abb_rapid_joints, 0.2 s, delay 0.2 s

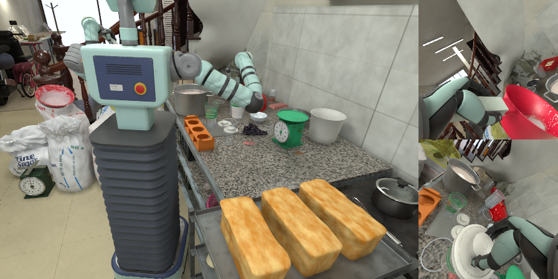R joints -10 60 30 123 93 -101 47, 350 -470 349, -1 -1 -100, 100 -7 0, 43, tips 13 9 105, 18 65 106, 3 64 106. L joints 51 21 24 113 68 -126 52, 540 305 549, 47 -19 -86, -88 -6 -47, 27, tips 13 -18 105, 18 -57 105, 4 -58 105. Torso joints 372. Base. Camera -989 -380 731, 88 5 -47, 7 -100 3
T_ROB_R: MoveAbsJ [-10.1,60.4,30.4,122.6,92.6,-101.1,47.3], vmax, fine, tool0;
T_ROB_R: g_MoveTo 43.2;
T_ROB_R: Set_thumb [13.5,8.9,104.7];
T_ROB_R: Set_index [17.8,65.4,105.7];
T_ROB_R: Set_middle [3.2,64.0,105.9];
T_ROB_L: MoveAbsJ [51.0,21.0,24.3,113.2,68.0,-126.3,51.7], vmax, fine, tool0;
T_ROB_L: g_MoveTo 26.6;
T_ROB_L: Set_thumb [13.0,-18.2,104.9];
T_ROB_L: Set_index [17.8,-57.0,105.4];
T_ROB_L: Set_middle [3.6,-57.8,105.4];
Set_torso [371.9];
Set_base [0.0,0.0,0.0];

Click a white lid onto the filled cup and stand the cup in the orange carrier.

T_ROB_R: MoveAbsJ [-8.2,58.5,26.5,127.5,102.6,-99.9,31.8], vmax, fine, tool0;
T_ROB_R: g_MoveTo 28.4;
T_ROB_R: Set_thumb [15.9,44.0,95.7];
T_ROB_R: Set_index [16.9,44.2,100.7];
T_ROB_R: Set_middle [3.6,49.9,101.6];
T_ROB_L: MoveAbsJ [50.9,21.0,24.4,113.3,68.1,-126.3,51.7], vmax, fine, tool0;
T_ROB_L: g_MoveTo 11.6;
T_ROB_L: Set_thumb [15.3,-37.2,99.9];
T_ROB_L: Set_index [17.0,-44.4,101.9];
T_ROB_L: Set_middle [4.2,-52.2,103.6];
Set_base [0.0,0.1,0.0];
